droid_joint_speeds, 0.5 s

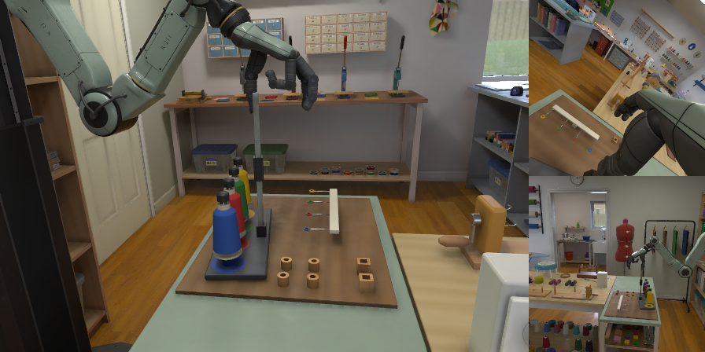R joints -4 20 119 3 -100 -4, 634 68 1178, 5 1 -100, 99 16 5, 91, tips 20 3 149, 31 111 150, 8 115 150, -14 48 80. Torso joints 821. Camera 846 -699 1282, -30 90 -31, 95 30 -4

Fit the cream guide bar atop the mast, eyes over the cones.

[-0.23, -0.04, -0.60, -0.16, 0.76, 0.19, 0.54, 0.000, 0.032, 0.000, 0.000, -0.035, 0.000, 0.000, -0.034, 0.000, 0.000, 0.000, 0.000, 0.000]
